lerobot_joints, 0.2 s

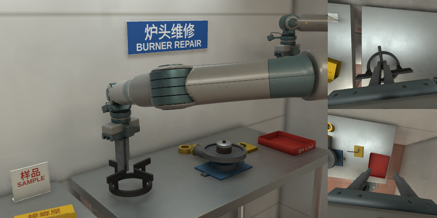R joints 109 48 -99 105 -77 92 -124, 586 -277 289, 0 0 -100, 0 -100 0, 84. L joints 86 60 -98 74 -89 77 -153, 648 546 82, 0 0 -100, 22 -97 0, 9. Torso joints 723. Base. Camera -298 1096 559, 77 -59 -24, -61 -79 -2
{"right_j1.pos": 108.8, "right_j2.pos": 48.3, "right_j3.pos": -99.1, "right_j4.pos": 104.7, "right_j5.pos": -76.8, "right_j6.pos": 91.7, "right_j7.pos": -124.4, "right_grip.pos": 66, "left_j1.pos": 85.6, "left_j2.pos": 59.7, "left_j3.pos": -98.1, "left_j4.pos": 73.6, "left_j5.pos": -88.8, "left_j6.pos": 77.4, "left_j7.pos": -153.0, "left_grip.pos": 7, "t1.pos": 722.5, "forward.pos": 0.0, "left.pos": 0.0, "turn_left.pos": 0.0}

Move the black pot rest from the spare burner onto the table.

{"right_j1.pos": 108.8, "right_j2.pos": 48.4, "right_j3.pos": -99.1, "right_j4.pos": 104.9, "right_j5.pos": -76.8, "right_j6.pos": 91.7, "right_j7.pos": -124.3, "right_grip.pos": 66, "left_j1.pos": 83.7, "left_j2.pos": 58.9, "left_j3.pos": -98.2, "left_j4.pos": 72.4, "left_j5.pos": -88.9, "left_j6.pos": 76.0, "left_j7.pos": -153.5, "left_grip.pos": 0, "t1.pos": 722.9, "forward.pos": -0.1, "left.pos": 0.1, "turn_left.pos": 0.0}
